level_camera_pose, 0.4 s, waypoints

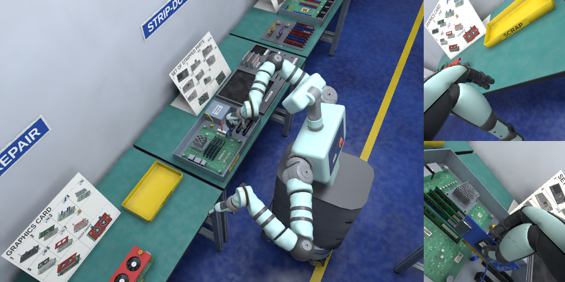R 19 1368 1096, 0 100 0, -87 0 50, 5, tips 12 30 104, 17 48 106, 3 48 106. L -40 1399 634, 0 100 0, 100 0 3, 81, tips 13 10 103, 18 -89 104, 3 -90 105. Base. Camera 1511, -5 80 59, 100 6 0
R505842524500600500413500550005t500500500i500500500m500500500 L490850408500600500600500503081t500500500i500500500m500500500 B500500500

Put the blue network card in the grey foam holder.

R516842560501600501413500550000t500515495i499491497m500494497
